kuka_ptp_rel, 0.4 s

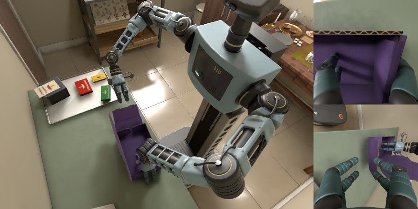R joints 47 81 -78 103 -43 49 84, 397 -247 904, 9 77 -63, 7 63 78, 32, tips 19 -24 131, 19 24 131, -19 24 131, -19 -24 131. L joints 88 25 -126 94 -94 53 154, 437 107 813, 0 -2 -100, 11 99 -2, 112, tips 19 66 131, 19 -66 131, -19 -66 131, -19 66 132. Torso joints 750. Base. Camera 586 358 1723, -33 -49 -81, -88 48 7

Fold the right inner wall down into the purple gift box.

R: PTP_REL {A1 0.28, A2 -2.81, A3 -1.67, A4 0.53, A5 -7.22, A6 -3.49, A7 5.85}
R: GRIP(27.6)
R: SET_thumb({thumb_x 0.0, thumb_y -1.6, thumb_z 1.2})
R: SET_index({index_x 0.0, index_y 3.8, index_z 1.3})
R: SET_middle({middle_x 0.0, middle_y 3.8, middle_z 1.3})
R: SET_ring({ring_x 0.0, ring_y -3.8, ring_z 1.3})
